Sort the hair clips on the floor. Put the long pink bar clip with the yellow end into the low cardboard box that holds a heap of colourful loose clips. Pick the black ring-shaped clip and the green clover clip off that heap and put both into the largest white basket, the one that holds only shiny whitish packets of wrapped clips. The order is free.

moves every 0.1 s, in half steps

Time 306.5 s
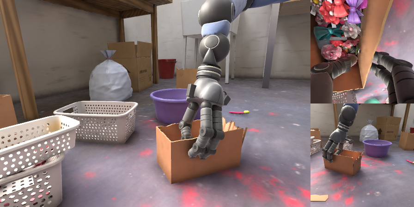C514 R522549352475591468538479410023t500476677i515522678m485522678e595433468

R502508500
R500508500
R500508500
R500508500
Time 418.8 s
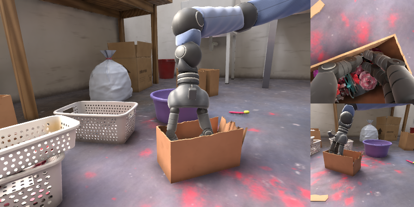C514 R520553357495592462401499511000t500489676i515511679m485510678e598454466

R500488500
R500490500
R500492502
hold
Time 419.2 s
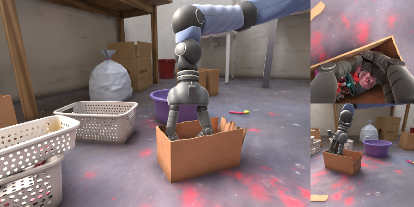C514 R520551357495592462401499511000t500489676i515511679m485510678e598453466

hold
hold
R502490500e498494499
R500484500
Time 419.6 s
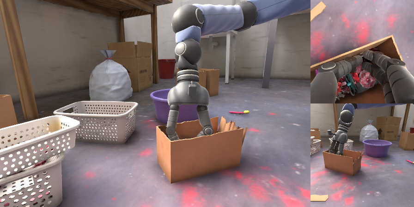C514 R520551357495592462401499511000t500489676i515511679m485510678e598452466

R500480500
R500482502
R499482502
R499480502
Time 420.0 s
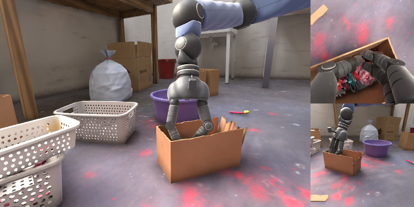C514 R520548357495592462401499511000t500489676i515511679m485510678e598450467

R501474504
R501470506
R499466506
R500464508
